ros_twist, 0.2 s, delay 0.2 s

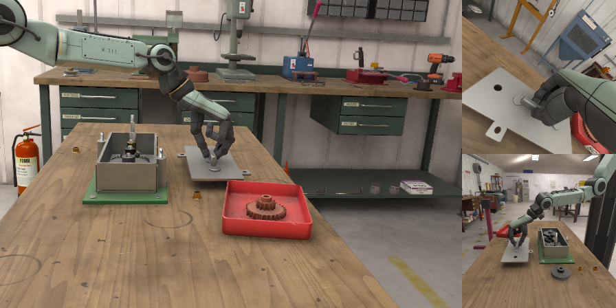R 488 -551 55, 2 -6 -100, 31 -95 6, 7, tips 20 43 148, 31 69 150, 9 69 150, -13 51 67. Base. Camera -639 -775 364, 95 15 -26, 17 -98 6

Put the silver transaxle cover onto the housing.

twist: {linear: {x: 0.001, y: 0.003, z: 0.042}, angular: {x: 0.00, y: 0.00, z: 0.00}}
gripper: {position: 0.000}
thumb: {thumb_x: 0.000, thumb_y: 0.000, thumb_z: 0.000}
index: {index_x: 0.000, index_y: 0.000, index_z: 0.000}
middle: {middle_x: 0.000, middle_y: 0.000, middle_z: 0.000}
ring: {ring_x: 0.000, ring_y: 0.000, ring_z: 0.000}
cmd_vel: {linear: {x: 0.000, y: 0.000}, angular: {z: 0.00}}
